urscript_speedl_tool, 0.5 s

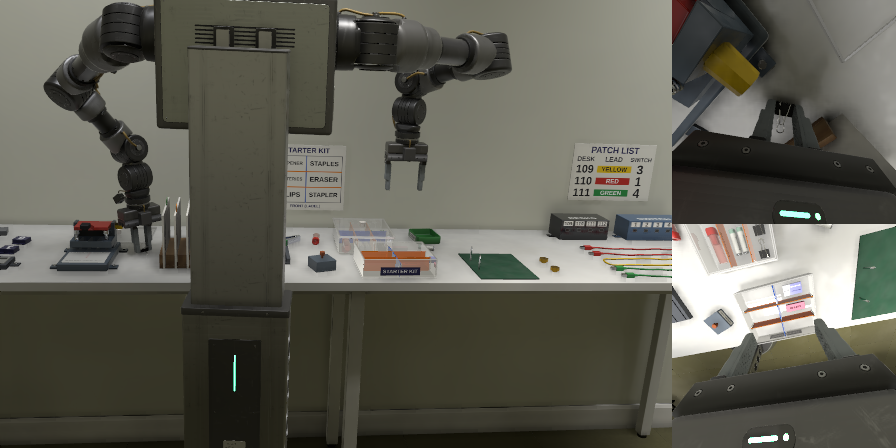R 207 397 1870, 0 100 0, 99 0 13, 81. L -528 611 1875, 6 100 4, 75 -7 66, 25. Base. Camera 1431, 1 27 96, 100 -4 0

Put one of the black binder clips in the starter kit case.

speedl(in_tool([0.000, 0.000, 0.000, 0.00, 0.00, 0.00]), a=5) # right
rq_move(67) # right
speedl(in_tool([0.000, 0.006, -0.195, 0.00, 0.00, 0.00]), a=5) # left
rq_move(212) # left
set_base([0.000, 0.000, 0.000])
